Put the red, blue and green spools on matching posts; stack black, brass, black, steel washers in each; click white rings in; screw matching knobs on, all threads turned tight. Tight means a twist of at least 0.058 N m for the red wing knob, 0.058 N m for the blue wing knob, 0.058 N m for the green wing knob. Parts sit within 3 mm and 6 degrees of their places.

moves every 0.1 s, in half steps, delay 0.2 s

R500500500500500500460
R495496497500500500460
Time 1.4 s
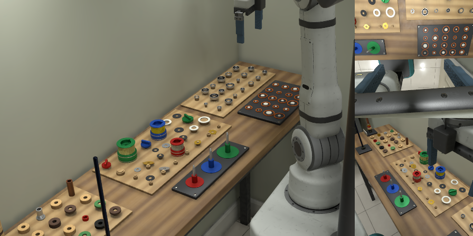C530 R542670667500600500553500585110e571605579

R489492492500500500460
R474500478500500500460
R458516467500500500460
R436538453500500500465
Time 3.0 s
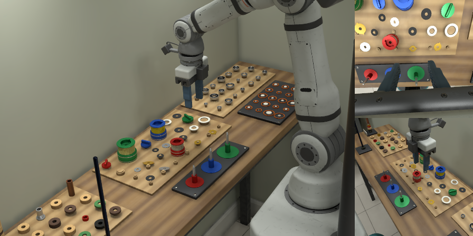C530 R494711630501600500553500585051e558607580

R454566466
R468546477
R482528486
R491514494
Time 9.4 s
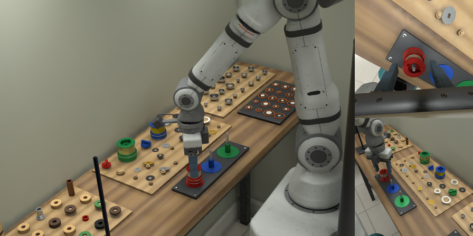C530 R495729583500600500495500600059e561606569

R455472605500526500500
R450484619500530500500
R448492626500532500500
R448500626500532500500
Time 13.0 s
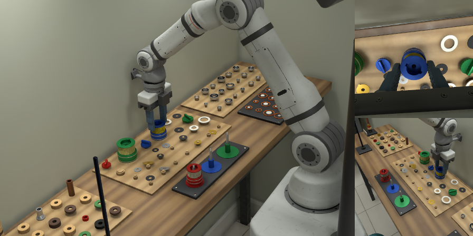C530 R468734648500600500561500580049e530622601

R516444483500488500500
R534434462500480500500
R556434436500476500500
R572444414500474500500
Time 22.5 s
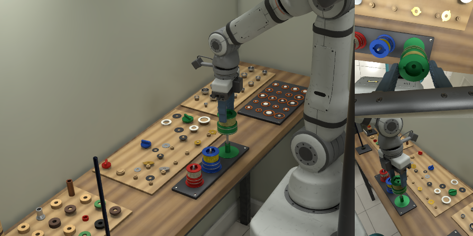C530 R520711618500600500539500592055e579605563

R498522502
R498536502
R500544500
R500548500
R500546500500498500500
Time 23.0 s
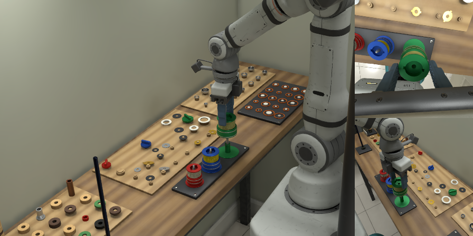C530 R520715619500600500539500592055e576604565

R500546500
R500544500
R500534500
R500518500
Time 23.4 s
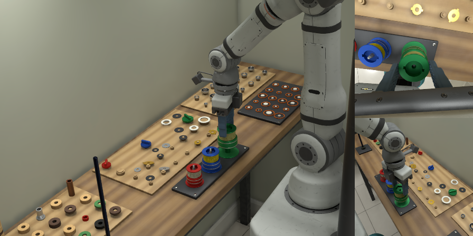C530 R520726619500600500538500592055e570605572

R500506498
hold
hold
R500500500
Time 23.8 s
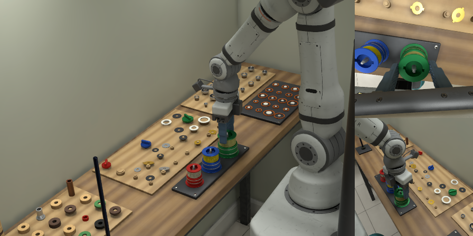C530 R520730619500600500538500592055e568605573

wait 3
R500500500500500500510
R500500500500500500506
hold
hold
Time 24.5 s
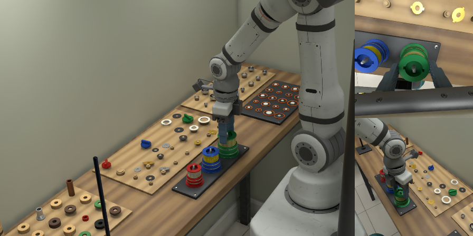C530 R520730619500600500538500592056e568605573

R500498500
R500486500
R498472500
R476464497
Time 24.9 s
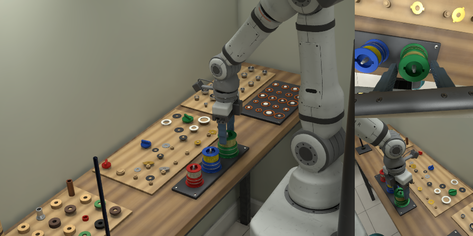C530 R520730619500600500538500592061e568605573

R448466496
R413482495
R391502495
R379518494
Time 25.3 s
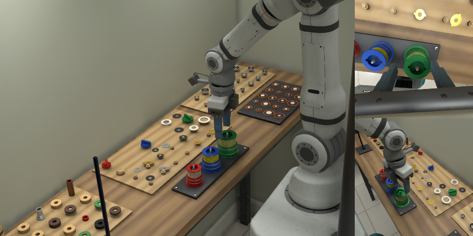C530 R513723618500600500538500592061e568605572

R379526494
R383530493
R389536494
R405536495
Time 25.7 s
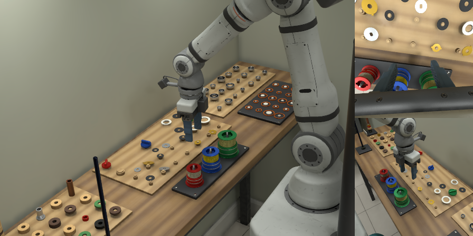C530 R490726617500600500538500592061e550609581

R425532497
R451522498
R472514498
R488508500
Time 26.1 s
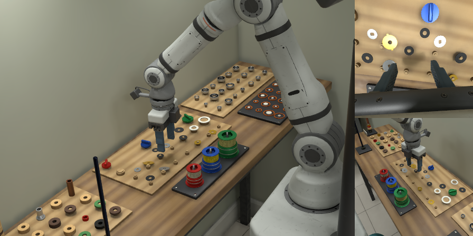C530 R472733616500600500538500592061e536614585

hold
hold
hold
R500498500500500500468
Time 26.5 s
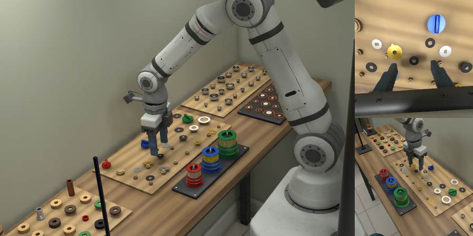C530 R470735616500600500538500592061e534615585

hold
hold
hold
hold
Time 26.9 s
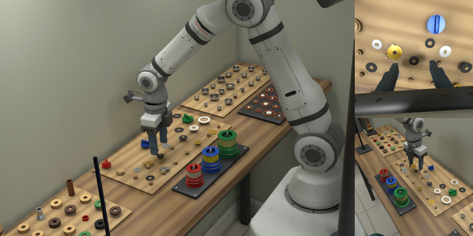C530 R470734616500600500538500592048e534615585

hold
hold
R500508500
R502518500
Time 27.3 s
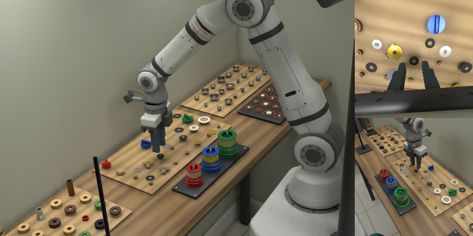C530 R470734616500600500538500592029e534615585

R502528500
R500532500
R500528500
R500518500
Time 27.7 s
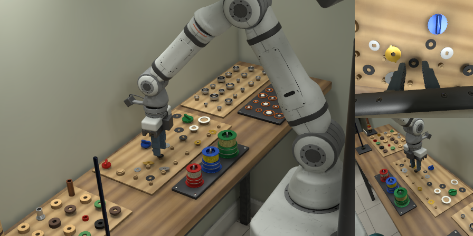C530 R470739616500600500538500592029e532617587

hold
R500502500
hold
hold
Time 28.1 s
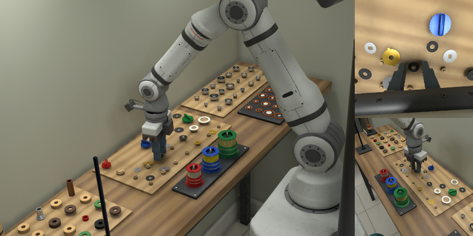C530 R470742616500600500538500592029e531618587

hold
R500500500500500500488
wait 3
R500494500
R500484498500500500496
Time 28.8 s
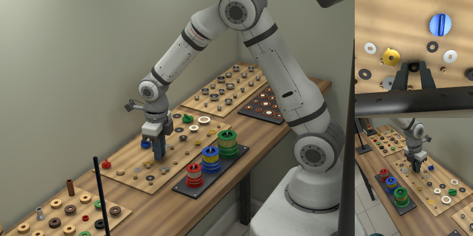C530 R470742616500600500538500592020e530618587

R503470496
R508452489
R519440475
R538436451
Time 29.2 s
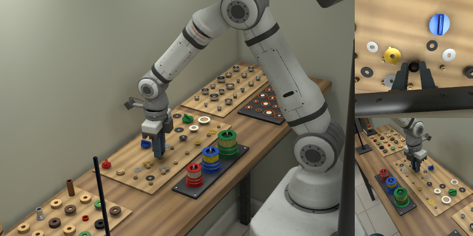C530 R470739616500600500538500592020e532617586

R552444431
R563456419
R566470415
R564480413
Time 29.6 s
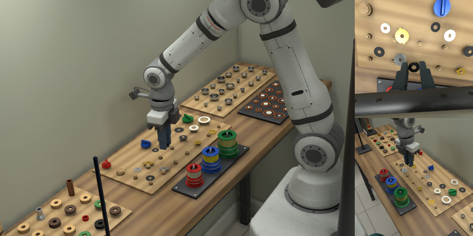C530 R478726605500600501538500592020e549609576

R561488420
R550498434
R536504452
R523506468
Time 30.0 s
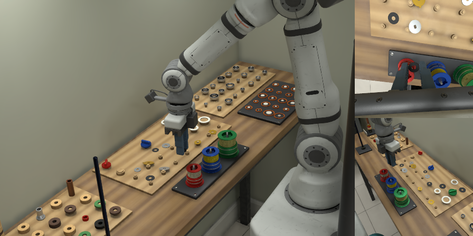C530 R489722591500600501538499592020e560606570

R512504482
hold
hold
hold
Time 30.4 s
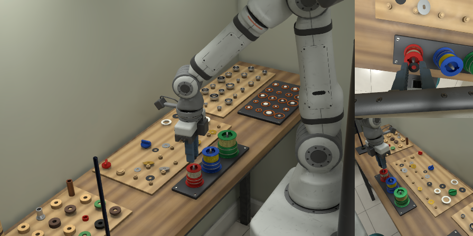C530 R495723583500600500538500592020e565605568

R500508500
R500518500
R500530500
R500536502
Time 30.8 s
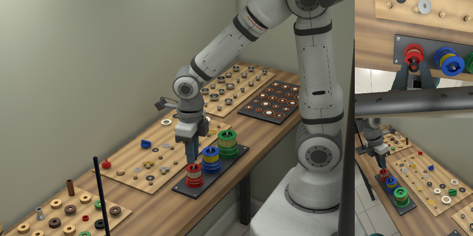C530 R495725583500600500538500592020e564605568

R500528500
R500516500
R500506500
hold
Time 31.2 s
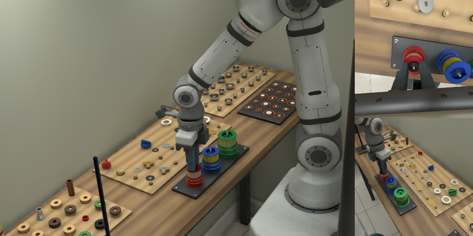C530 R495730583500600500538500592020e560606569

hold
R500502500500500500514
hold
hold
hold
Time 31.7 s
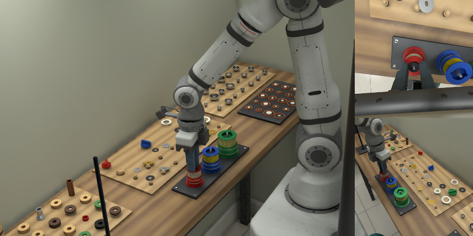C530 R495730583500600500538500592020e560606569

hold
hold
R500494500
R500484500
R502472513500502500500
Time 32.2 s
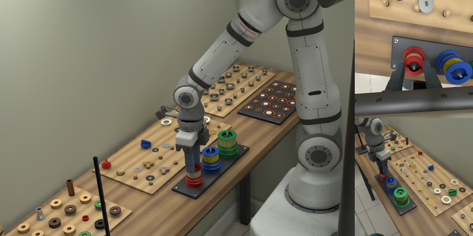C530 R495730583500600500538500592034e560606569

R503468535500506500500
R505476568500510500500
R507492597500512500500
R510508616500512500500
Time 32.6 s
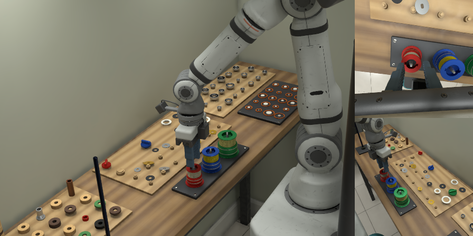C530 R495726586500600500540500592034e563605569

R509520620500512500500
R509526618502512500500
R508530614502514500500
R508530602502514500500
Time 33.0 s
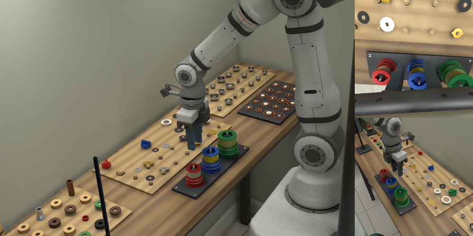C530 R497727610500600499548501588034e557607577

R506530583502512498500
R505524556502510498500
R501516535502510500500
R501510516500508500500
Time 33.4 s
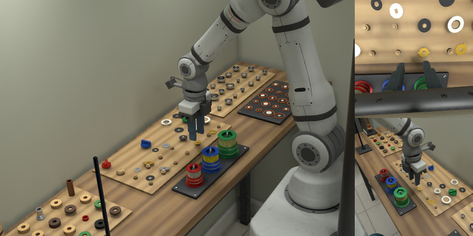C530 R498733628500600500556500583034e550610587

hold
hold
R500498500
hold
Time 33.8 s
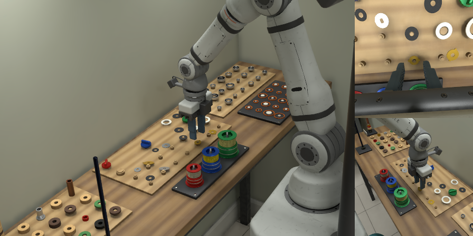C530 R498735632500600499559500581034e549611588

R500502500
R500510500
R500518500500498500500
R500528500
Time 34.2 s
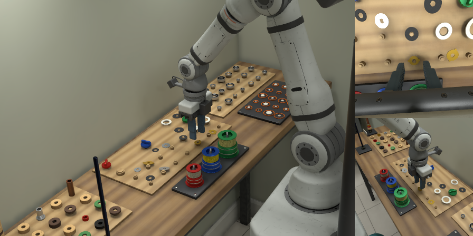C530 R498735632500600500559500581034e549611589

R500532500
R500526500
R500514500
hold
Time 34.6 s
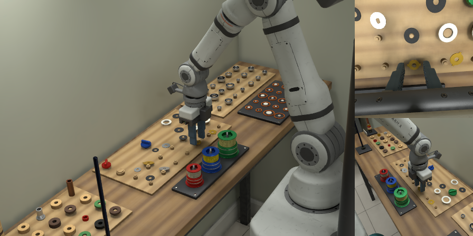C530 R498740632500600500558500581034e546612591

hold
hold
R500500500500500500488
hold
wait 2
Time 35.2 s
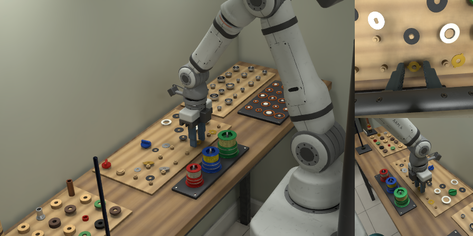C530 R498741632500600500558500581029e545613592

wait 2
R500492500500500500495
R500480500
R502462492
R500444480
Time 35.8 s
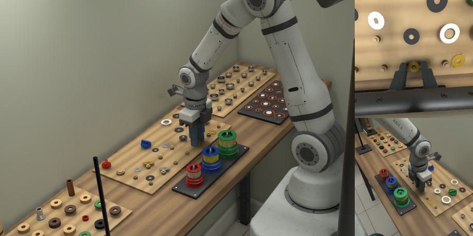C530 R498741632500600500558500581025e546612592

R498434451
R494436417
R491448390
R490460378
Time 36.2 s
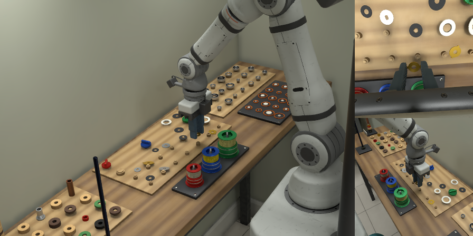C530 R498731627500600500558500581025e552609585

R490474374
R492486374
R492496388
R494504409
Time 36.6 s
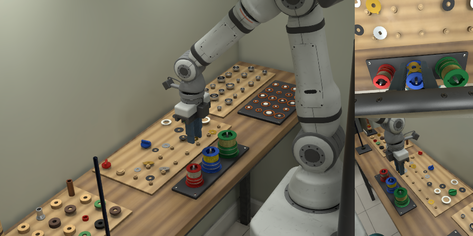C530 R496723604500600501558499581025e562606573

R494506436
R496508460
R498506479
hold
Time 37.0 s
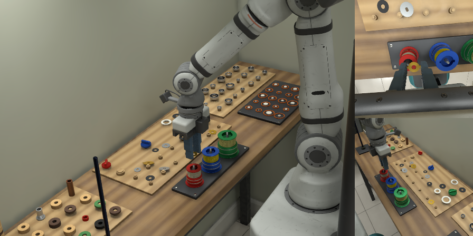C530 R495723585500600500558500581025e565605568

hold
hold
R500508502500502500500
R500518500500504500500
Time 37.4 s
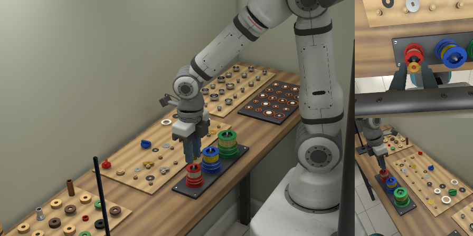C530 R495723583500600500558500581025e565605568

R500528500
R500534500
R500528500
R500516500
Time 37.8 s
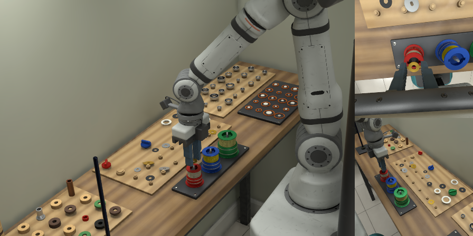C530 R495727583500600500560500580025e561605569

hold
R500500500
hold
hold
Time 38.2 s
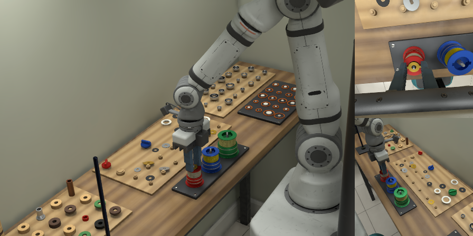C530 R495730583500600500560500580025e560606569

R500500500500500500510
R500500500500500500506
hold
hold
hold
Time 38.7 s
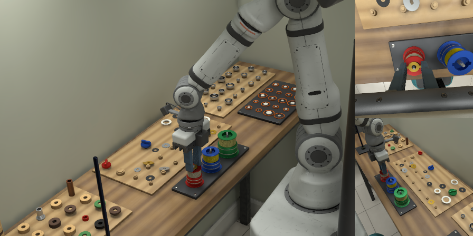C530 R495730583500600500560500580031e560606570

hold
R500494500
R500480500
R491470513500496500500
R477468536500490502500
R458482565500484500500
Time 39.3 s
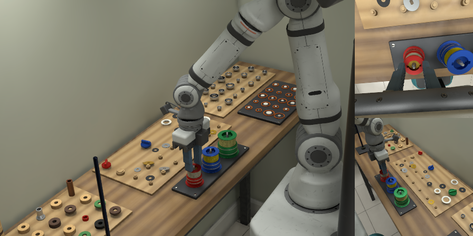C530 R495728583500600500560500580031e562605569

R441498590500480500500
R432514605502478500500
R429524610502478500500
R432530607502476500500
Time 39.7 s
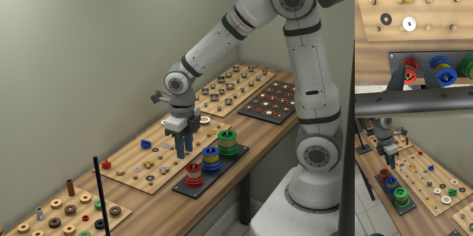C530 R486725597500600499550501587031e552608575

R433536603502476500500
R441536592502476500500
R451534574502476500500
R466526550502478500500
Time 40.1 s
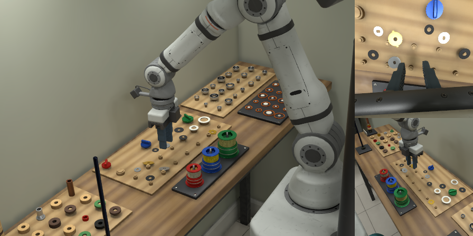C530 R472732618500600500536500593031e536615587

R480518529502480500500
R491510515500486500500
hold
hold
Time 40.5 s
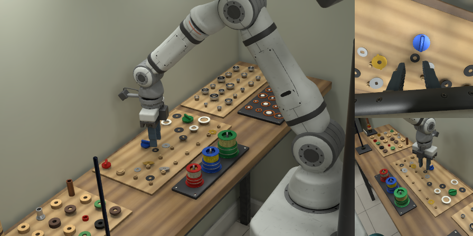C530 R466736627500600500523500597031e530619591

hold
hold
hold
R498510500500500500495
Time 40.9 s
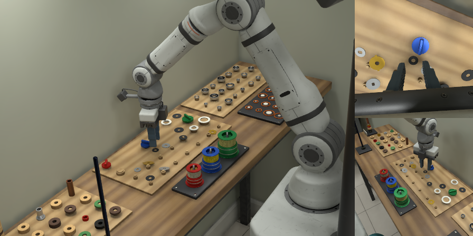C530 R466737628500600500520500598031e529619592

R498520500
R498530500
R500530498
R502524498
R500516500
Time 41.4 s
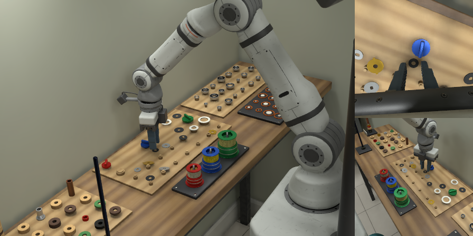C530 R466741628500600500520500598026e527621593

hold
R500502500
hold
hold
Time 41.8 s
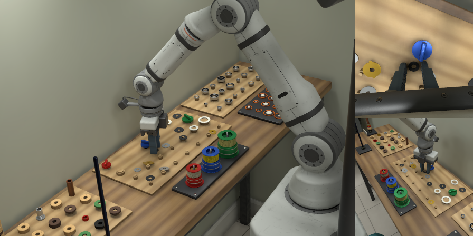C530 R466743628500600500520500598026e526622594

R500502500500500502492
hold
hold
hold
R500496500
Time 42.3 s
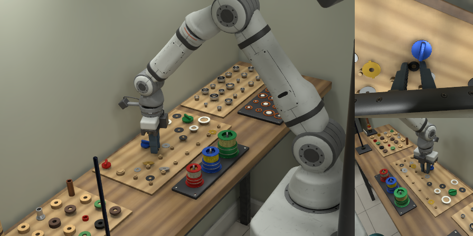C530 R466743628500600500520500598020e526622594

R500486500500500500497
R503466496
R509446487
R521436467
